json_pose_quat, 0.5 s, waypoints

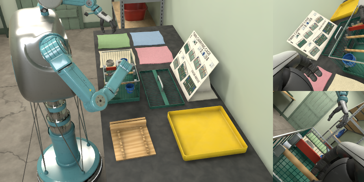R 414 -7 918, 8 35 -93, 15 92 36, 11, tips 16 33 125, 22 59 125, 4 59 126. L 446 340 1043, 7 -5 -100, -78 62 -9, 56, tips 15 -12 125, 21 -82 126, 4 -82 126. Base. Camera 26 -1385 1855, 27 75 -60, 94 -34 -1
{"right": {"position": [0.414, -0.007, 0.918], "rotation": [0.027, 0.083, 0.980, 0.181], "gripper": 0.011, "thumb": [0.016, 0.033, 0.125], "index": [0.022, 0.059, 0.125], "middle": [0.004, 0.059, 0.126]}, "left": {"position": [0.446, 0.340, 1.043], "rotation": [0.019, -0.432, 0.901, -0.038], "gripper": 0.056, "thumb": [0.015, -0.012, 0.125], "index": [0.021, -0.082, 0.126], "middle": [0.004, -0.082, 0.126]}, "base": [0.000, 0.000, 0.000]}

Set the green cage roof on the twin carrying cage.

{"right": {"gripper": 0.020, "thumb": [0.016, 0.029, 0.124], "index": [0.021, 0.064, 0.125], "middle": [0.004, 0.064, 0.126]}, "left": {"rotation": [0.023, -0.437, 0.898, -0.040], "gripper": 0.055}}
